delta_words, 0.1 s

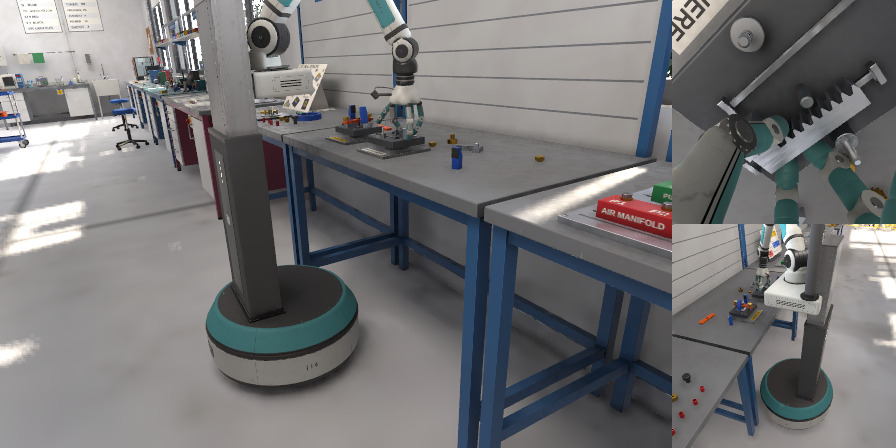R 212 259 1522, -1 100 8, 93 -3 38, 24, tips 0 -8 147, 112 -37 129, 10 22 150, -14 24 148, -65 -21 148. Base. Camera 1150, -2 35 93, 100 6 0

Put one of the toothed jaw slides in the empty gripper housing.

R down 3 away 1 close 15t500507497m499495499r500495498l500500500
